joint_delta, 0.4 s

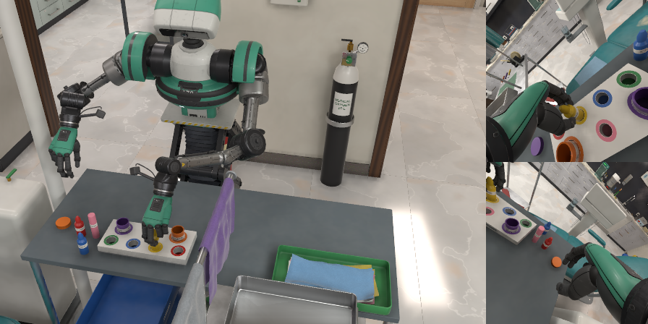R joints 29 55 -11 122 47 -88 32, 492 -287 160, 0 0 -100, 100 0 0, 40, tips 15 19 125, 24 74 125, 6 75 125, -10 40 66, -21 39 59. L joints 58 10 -44 72 20 -75 34, 650 40 73, 1 0 -100, -100 8 -1, 20, tips 15 -27 124, 25 -63 126, 6 -62 125, -10 -43 56, -22 -42 51. Torso joints 258. Base. Camera 1620 497 1115, -79 -16 -59, -20 98 1

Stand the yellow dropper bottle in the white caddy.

R500500500500500500500499t500500500i500501500m500500500r500501500l500500500 L499499499498499503500486t503485496i498511497m501504499r500501500l500500500 B500500500
